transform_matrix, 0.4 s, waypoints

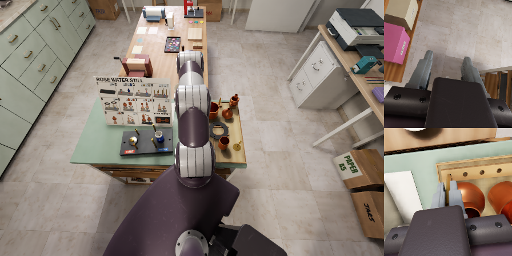R 382 -612 109, 6 -9 -99, -80 -60 0, 9. L 355 391 245, 58 40 -71, 58 -82 1, 52. Base. Head -55 60. Camera -20 -58 873, 28 -41 -87, -82 -57 0
right matrix: 0.599 -0.798 0.064 0.382 -0.794 -0.602 -0.086 -0.612 0.107 0.001 -0.994 0.109; gripper: 0.009
left matrix: 0.581 0.575 0.576 0.355 0.414 -0.818 0.400 0.391 0.701 0.006 -0.713 0.245; gripper: 0.052
base: 0.000 0.000 0.000
head: -0.968 1.044

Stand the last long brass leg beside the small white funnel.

right matrix: 0.625 -0.778 0.067 0.374 -0.773 -0.628 -0.084 -0.573 0.108 0.001 -0.994 0.188; gripper: 0.000
left matrix: 0.581 0.575 0.576 0.354 0.414 -0.818 0.399 0.392 0.701 0.007 -0.713 0.245
